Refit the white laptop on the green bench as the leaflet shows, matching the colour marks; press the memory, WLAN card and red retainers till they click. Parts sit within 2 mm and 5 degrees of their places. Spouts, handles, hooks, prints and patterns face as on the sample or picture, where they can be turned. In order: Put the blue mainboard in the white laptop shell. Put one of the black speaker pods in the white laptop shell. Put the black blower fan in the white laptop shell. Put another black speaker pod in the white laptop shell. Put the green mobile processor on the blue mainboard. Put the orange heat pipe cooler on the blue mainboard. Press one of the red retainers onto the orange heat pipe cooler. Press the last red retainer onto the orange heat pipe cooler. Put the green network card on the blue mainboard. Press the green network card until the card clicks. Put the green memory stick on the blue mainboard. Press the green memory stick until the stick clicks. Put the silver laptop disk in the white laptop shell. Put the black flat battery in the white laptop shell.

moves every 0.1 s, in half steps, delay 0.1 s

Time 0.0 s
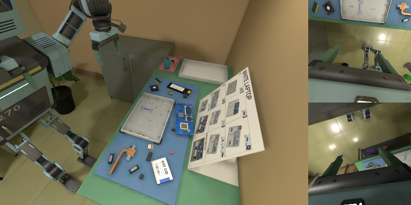C545 R382589342499600500546500589110e356550271 L448585405501600500454500411110e412544472

hold
B501501500
B503505501
B506509503
B509514504
B512519505
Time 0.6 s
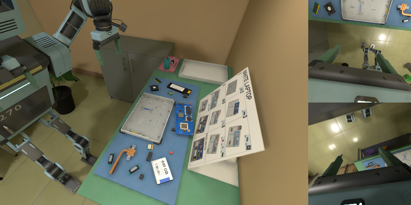C545 R384589344499600500545500589110e361550273 L451585407501600500454500411110e415544475

B515523506
B517526507
B519529508
B521532509
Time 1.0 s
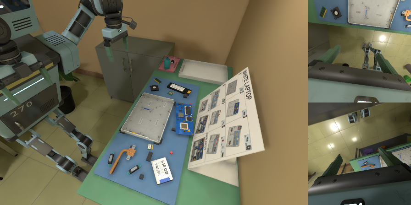C545 R394589350499600500544500590110e370550279 L459585415501600500456500410110e421544481

B523534510
B524536510
B524537510
B524538510
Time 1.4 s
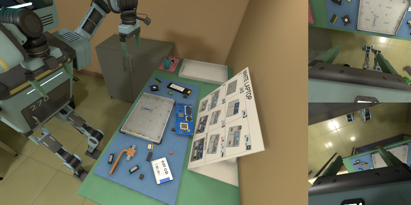C545 R413589363499600500541500591110e394550292 L476585429501600500459500409110e437544496

B524537511
B524537511
B524536510
B523534509
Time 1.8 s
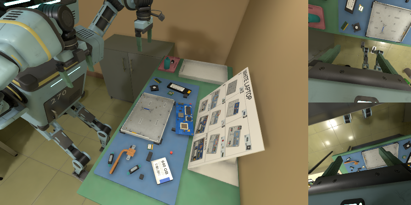C545 R430589376499600500538500593110e413550304 L491585444501600500462500408110e450544509

B521531508
B518528508
B516525507
B514521506
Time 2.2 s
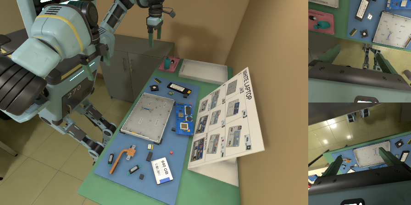C545 R444589386499600500536500593110e428550314 L503585456501600500464500407110e460544520

B511517505
B509513504
B506509502
hold
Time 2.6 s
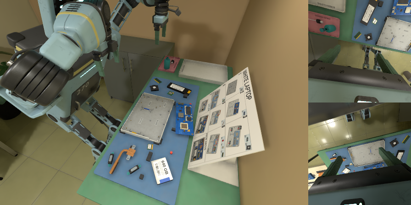C545 R451589392499600500534500594110e434550318 L509585463500600500465500406110e464544524

hold
hold
hold
hold
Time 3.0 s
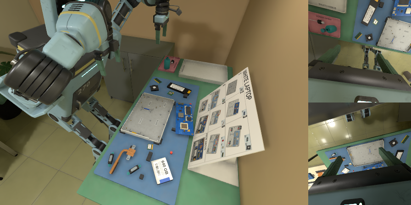C545 R451589392499600500534500594110e435550318 L510585463501600500465500406110e465544525

hold
hold
hold
hold
Le493492496
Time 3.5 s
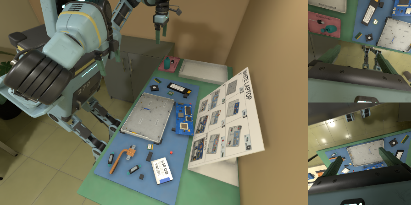C545 R452589392499600500534500594110e435550318 L510585463501600500465500406110e465544525

Le485482492
Le483478491
R498506492500504500460 L501506502495500497460
R498524480498516501460 L501522504485498490460
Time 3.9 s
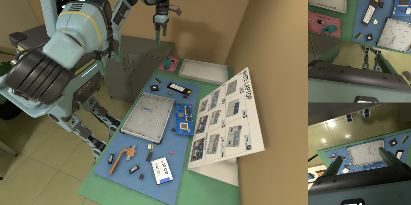C545 R452589392499600500535500594110e435550318 L510585463501600500465500406110e463541524

R499542463498528501460 L502540506472498483460
R498560444498540501460 L502554508460498476460
R498572430498548501460e465528437 L504560507453496474465
R499574425498550501463 L503558503453496476500
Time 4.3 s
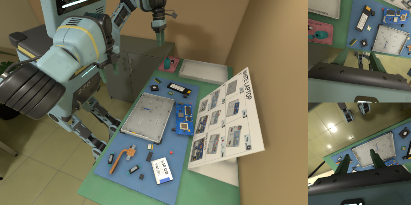C545 R451602380499600499560502580046e430556307 L511596465517594472466479408049e458560543

R501572425498546501500 L502552501456498479500
R501570427498542501500 L501550498458498483500
R503568426498540501500 L502550491457500488500e494700521
R502570422500540500500 L504552484452500491500e480694497
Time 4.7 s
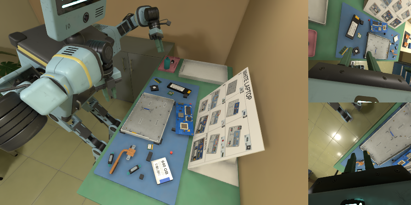C545 R451617364498600498583503556024e422565294 L511607465529577443462455419042e456600553

R503572418499540498500 L505554476449502498500e470672482
R500572415499540498500 L505552455451506512500
R499572413499538498500e433548455 L507544438457512523500
R499572413500536500500e432546461 L507530438471514527500
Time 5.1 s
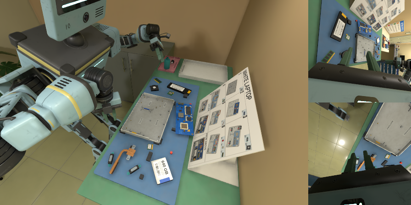C545 R452633346498600499596502529024e408576283 L513618455522554418464427442042e453625549

R497570413500536500500e435546469 L508516448483512526500
R499564419499534498500 L505508461492510521500
R497558426501530496500 L504504470496508516500
R497546438499524498500 L503504474500506513500e530490487
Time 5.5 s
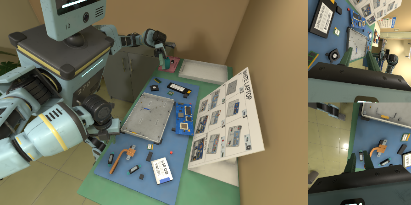C545 R451648328499600500600501504024e394586277 L514621446507549413472417452042e461621547

R497536453499516498500 L505504474500506513500e532494482
R500522471499510498500 L508504462501508518500
R499512484500506500500 L508504448503512524500
R502506491500504500500 L509504433507514529500
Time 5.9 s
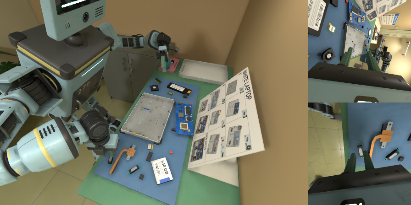C545 R451653321499600500600501495024e389589276 L515622438494549413481414452042e471624538

L513506417512518534500
L518508405518518534500
L521512400526518532500
L523518401534514523500
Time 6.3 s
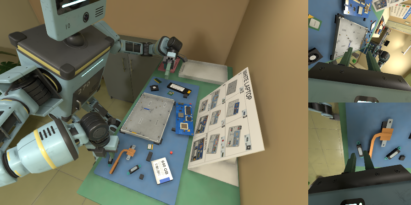C545 R451654321500600500600500494024e388589276 L519624418469556423496418443042e490628512

R500500500 L526524405540510515500
L528534412543508504500
L532544418548504494500
L536552425551500483500
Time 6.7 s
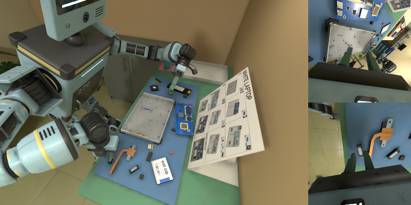C545 R451654321500600500600500494024e389589276 L524630401461572443497437423042e500622491

L539560432552500472500
L537562443552498466500
L536556454548496463500
L533548463540496465500
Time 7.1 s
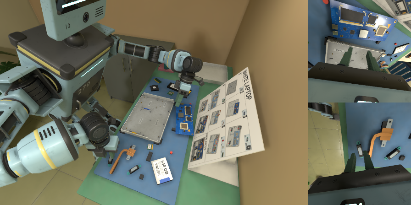C545 R451654321500600500600500494024e389589276 L532642387477594476489473404042e503610465

L527540471531498470500
L519532480522500477500
L513520488514500485500
L508510493508500491500
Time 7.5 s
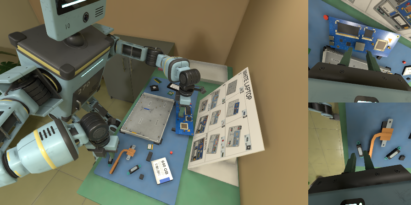C545 R451654321500600500600500494024e388589276 L537650381497600499487498401042e499605447

L503504497
hold
hold
hold
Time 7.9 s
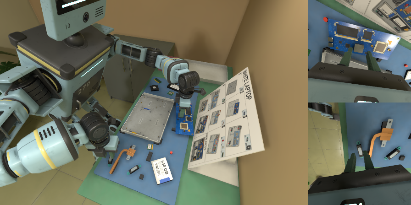C545 R451654321500600500600500494024e388589276 L537651381499600500487500401042e499605446

hold
hold
R502500501
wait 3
E499507
E496529
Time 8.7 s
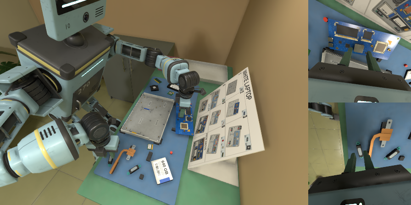C545 R451654321500600500600500494024e389589276 L537651381499600500487500401042e499605446

E492560
E489586
E487594
E489581
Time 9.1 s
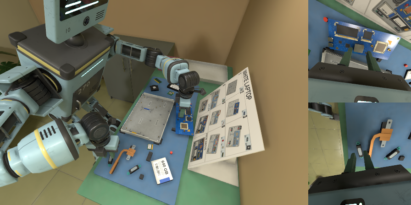C545 R451654321500600500600500494024e389589276 L537651381499600500487500401042e499605446

E493551
hold
hold
hold
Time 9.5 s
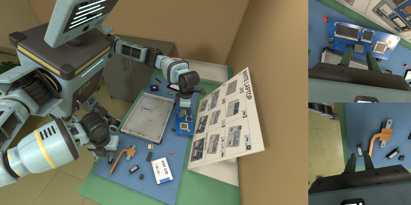C545 R451654321500600500600500494024e389589276 L537651381499600500487500401042e499605446

hold
hold
hold
L501512502499498498500
L501522504
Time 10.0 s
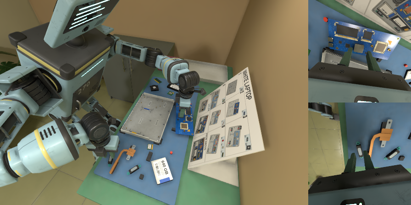C545 R451654321500600500600500494024e389589276 L537651381499600500487500401042e499605446

L503526503
L503522501e501502502
L500516500e501500504
L500510500
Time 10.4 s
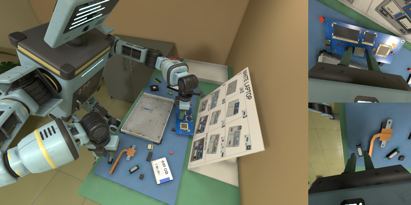C545 R451654321500600500600500494024e389589276 L538656381500600500488500401042e499607447

L500506500
hold
L500500500502500499478
hold
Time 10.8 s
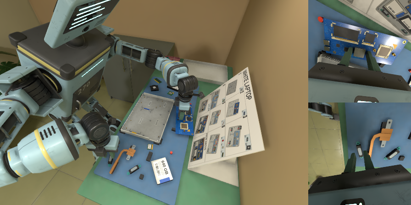C545 R451654321500600500600500494024e389589276 L538657381500600500488500401042e499608448

hold
hold
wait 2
L500490500
L497478499
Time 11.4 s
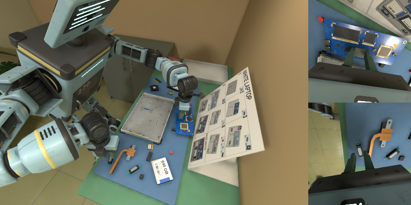C545 R451654321500600500600500494024e389589276 L538657381500600501488501401030e499607447

L487468494
L474466488500502500500
L451476477500518500500
L436490470500540500500
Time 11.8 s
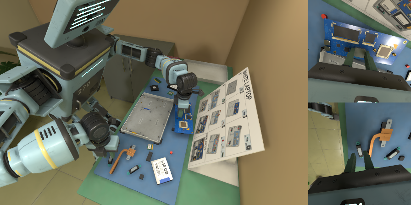C545 R451654321500600500600500494024e389589276 L534650379500600500486500401030e499605447

L446498475500568500500
L467500486501590502500
L478500491501598502500e500492500
R500500500 L479500490500600500500e501490497
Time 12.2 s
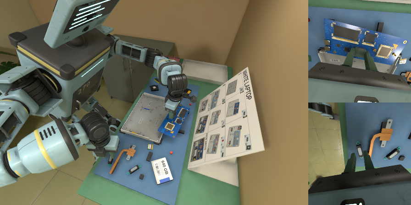C545 R451654321500600500600500494024e389589276 L524650375500600500443500418030e499606446

L481498490500600500500e499492498
L479498490500600500500e501494496
L481498490500602500500e499494496
L481500490500602500500e499496496
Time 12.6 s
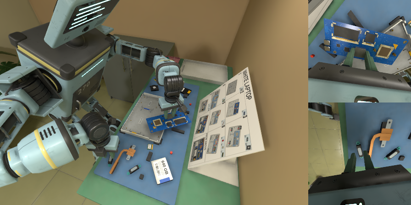C545 R451654321500600500600500494024e389589276 L520650373500600500402500479030e499604446

L479500490500600500500e499496498
L480500492500600500500e501496496
L481498490500600500500e499494496
L481498490500598500500
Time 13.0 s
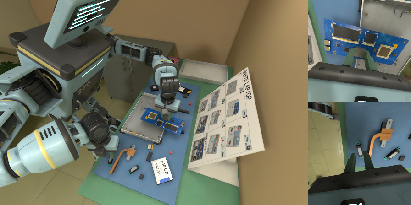C545 R451654321500600500600500494024e389589276 L516650371501600500415501552030e499603445

L482498492500592500500
L482500492500586500500
L483500494500578500500
L485500493500572500500
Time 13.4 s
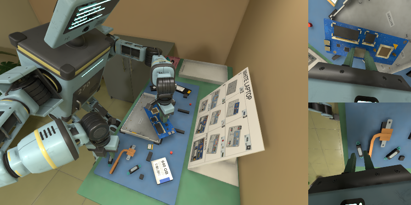C545 R451654321500600500600500494024e389589276 L512650369501600499468501595030e498603444

L487500494500564500500e499492498
L490500495500554500500
L492502496500544500500
L492508496500536500500
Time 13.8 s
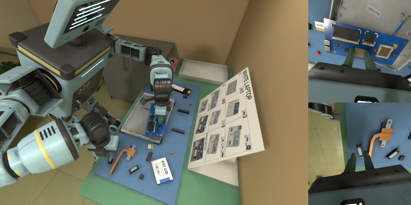C545 R451654321500600500600500494024e389589276 L509650367501600499516501599030e498602444

L495516498500520500500
L497520499
L500514500500502500500
hold
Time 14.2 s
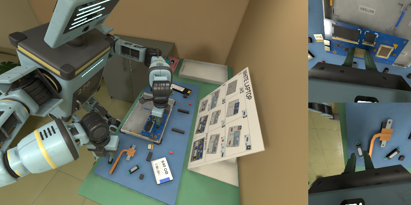C545 R451654321500600500600500494024e389589276 L508653367500600499533501595030e498604443

hold
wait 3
L503498501
hold
hold
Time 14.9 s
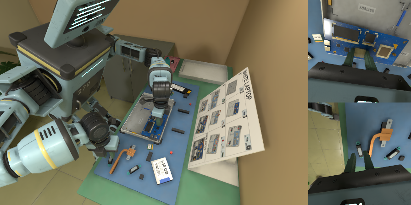C545 R451654321500600500600500494024e389589276 L508653367501600499533501594030e498604443

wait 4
L500500500
L500502500501498502500
L499506498
L499508498
L500510500
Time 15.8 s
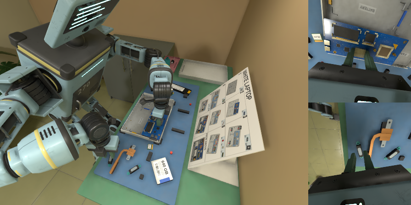C545 R451654321500600500600500494024e389589276 L508654367500600499532501595030e498604443

L501510502
L501510502
L500510500
L500510500
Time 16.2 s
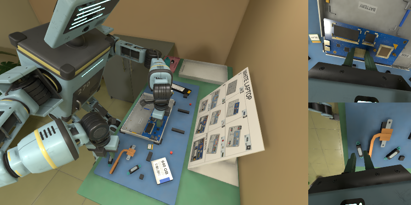C545 R451654321500600500600500494024e389589276 L508657367500600499532501595030e498606443

L500510500
L500508500
hold
hold
R502510499 L500502500500500500510
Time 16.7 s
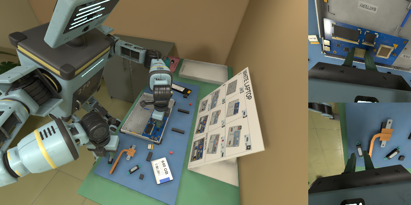C545 R451654321500600500600500494024e389589276 L508658367500600499533501595030e498607443

R502522499 L500500500500500500505
R502524499 L500494500
R500520500 L500486500
R500514500500498500500 L500478500
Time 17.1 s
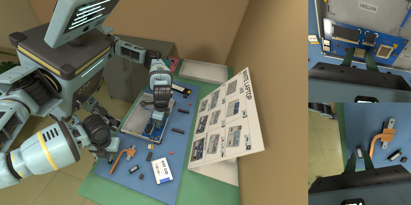C545 R452658321500600500600500494024e390591276 L508657367500600499533501595035e498606443

R500512500 L500474500
L500474500
L500480500
hold
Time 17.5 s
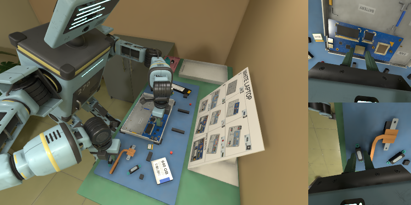C545 R451660321499600500600501495024e390592276 L508653367500600499533501595035e498604443

hold
R500500500500500500484
hold
hold
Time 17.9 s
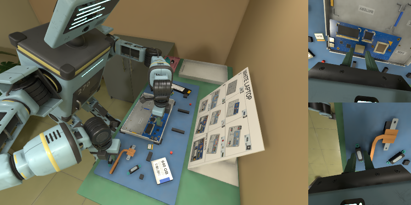C545 R452660321499600500600501495015e390592276 L508651367500600499533501595035e498603443

hold
hold
hold
R500490500 L499498520499484498531
R500478500 L496498542499466498500e518498544
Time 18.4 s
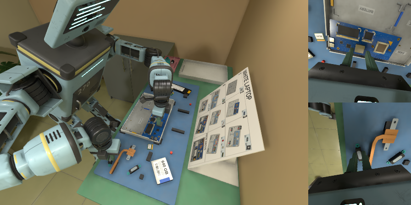C545 R451659321499600500600501495014e390592276 L508651367500600499531501595035e498603443

R500464506500502500500 L495498568500448500500
R504456516 L493498586500434500500
R513466542500508500500 L492500601500422500500
R524482570500512500500e570472517 L493500609502414499500e512510557
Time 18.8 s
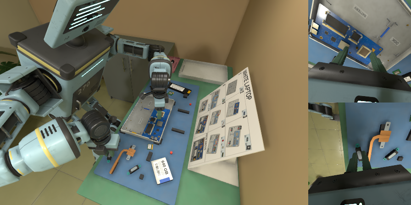C545 R453651325500600500600500492014e393588277 L506651386502600499481501598066e504605463

R529492592500516500500e592472526 L493500613502410499500e509508605
R530498600500518500500e600478536 L491498616500412500500e504504616
R528502599500516500500e598486541 L489500617501412502500
R529498592502514499500e589490544 L490496612502412499500
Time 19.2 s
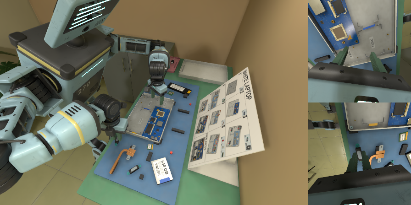C545 R459650345499600499598500480014e414583284 L505650410502600501425501566066e504607486

R525500580502514499500e575492543 L491498603502418499500
R522500573502514499500e568490547 L493498596503424501500
R520500565500512500500 L493498586503432501500
R516502556500510500500 L493500575503442501500
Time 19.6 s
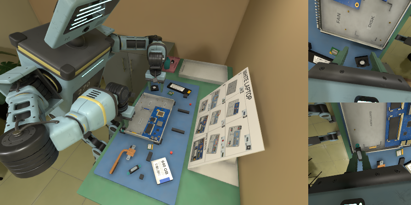C545 R463650360500600500596500471014e426582291 L503650429502600502402501520066e501607502

R513512540502506499500 L495502562503452501500
R509522524502504499500 L496504548501460502500
R503526509 L497510527501476502500
R501522504 L498516511
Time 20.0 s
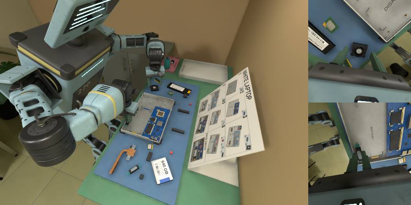C545 R466653368499600500594501467014e434583298 L502651442500600503401501486066e496607515

R500512500 L499514503500498500500
R499504498
hold
hold
R500500500
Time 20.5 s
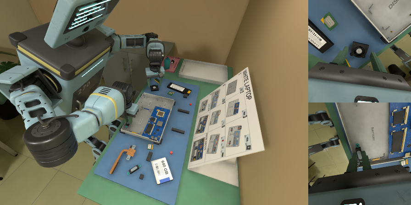C545 R466656368500600500594501467014e435584298 L502653442500600503401500484066e495608516

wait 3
R498502501
R498504501
R498508501
R500510500
R500510500
